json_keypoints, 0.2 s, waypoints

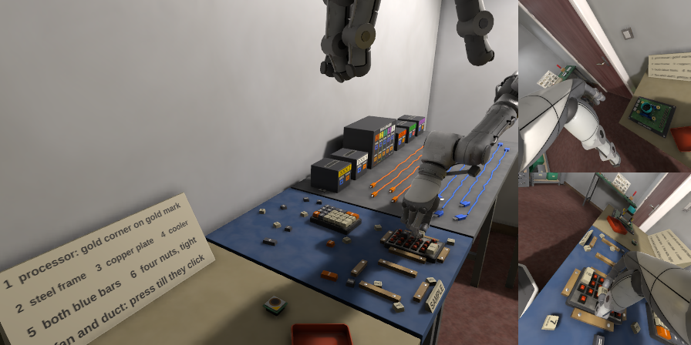R 245 -362 38, 0 0 -100, 91 41 1, 4, tips 17 36 122, 19 65 124, 7 47 73, -11 44 65. L 673 47 521, 0 0 -100, -100 0 0, 104, tips 9 10 133, 25 -112 135, 6 -113 135, -11 -113 131. Base. Camera 874 288 542, -28 -89 -36, -95 32 -4
{"right": {"points": [244.5, -362.4, 158.4, 234.2, -366.7, 38.4, 255.7, -357.0, 38.5], "thumb": [17.3, 36.3, 122.0], "index": [18.7, 65.2, 123.7], "middle": [7.2, 47.0, 72.8], "ring": [-10.7, 44.4, 65.5]}, "left": {"points": [673.3, 46.5, 640.8, 611.2, 46.8, 521.0, 734.9, 46.8, 520.7], "thumb": [8.8, 9.9, 133.1], "index": [24.9, -112.5, 134.8], "middle": [6.5, -112.6, 135.3], "ring": [-11.4, -113.1, 131.3]}, "base": [0.0, 0.0, 0.000]}

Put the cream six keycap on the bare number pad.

{"right": {"points": [243.8, -361.6, 153.5, 234.5, -364.9, 33.5, 253.4, -358.4, 33.5], "thumb": [17.2, 39.6, 121.2], "index": [18.8, 62.0, 122.4], "middle": [7.2, 47.0, 73.3], "ring": [-10.7, 43.9, 65.9]}, "left": {"points": [672.8, 47.1, 641.0, 610.8, 47.2, 521.1, 734.5, 47.2, 521.0]}, "base": [0.0, -0.1, 0.000]}
